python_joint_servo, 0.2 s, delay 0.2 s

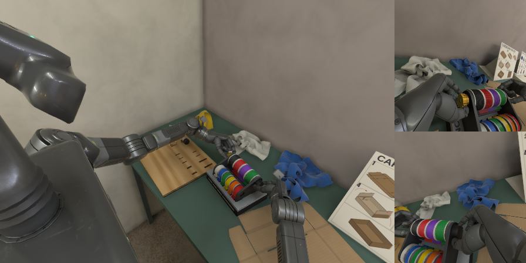R joints 37 19 -47 82 42 -40 71, 560 26 100, 2 83 -56, 97 -14 -17, 17, tips 15 23 125, 15 68 126, 6 43 74, -10 40 66, -21 39 59. L joints 41 30 -25 49 102 -62 -9, 587 219 99, -16 -85 -50, -99 15 6, 17, tips 15 -24 125, 15 -68 126, 7 -44 74, -10 -40 66, -22 -39 60. Torso joints 379. Base. Camera 71 -235 741, 48 64 -60, 79 -61 -3
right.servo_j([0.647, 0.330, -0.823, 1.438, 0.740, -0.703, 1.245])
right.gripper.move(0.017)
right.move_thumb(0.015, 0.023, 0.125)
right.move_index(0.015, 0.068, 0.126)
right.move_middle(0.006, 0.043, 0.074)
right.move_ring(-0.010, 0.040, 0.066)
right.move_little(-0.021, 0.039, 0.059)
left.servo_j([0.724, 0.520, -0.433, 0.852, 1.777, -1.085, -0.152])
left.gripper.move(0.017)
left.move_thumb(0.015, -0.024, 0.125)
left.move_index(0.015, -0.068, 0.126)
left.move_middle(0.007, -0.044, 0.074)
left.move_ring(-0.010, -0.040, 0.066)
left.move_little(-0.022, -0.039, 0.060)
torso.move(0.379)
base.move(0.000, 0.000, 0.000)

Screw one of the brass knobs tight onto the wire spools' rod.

right.servo_j([0.662, 0.327, -0.824, 1.425, 0.770, -0.734, 1.248])
right.gripper.move(0.000)
right.move_thumb(0.017, 0.044, 0.120)
right.move_index(0.018, 0.052, 0.121)
right.move_middle(0.006, 0.043, 0.071)
right.move_ring(-0.010, 0.040, 0.063)
right.move_little(-0.021, 0.039, 0.057)
left.servo_j([0.707, 0.521, -0.420, 0.869, 1.785, -1.071, -0.172])
left.gripper.move(0.001)
left.move_thumb(0.016, -0.042, 0.119)
left.move_index(0.018, -0.049, 0.120)
left.move_middle(0.007, -0.044, 0.069)
left.move_ring(-0.010, -0.040, 0.060)
left.move_little(-0.020, -0.040, 0.056)
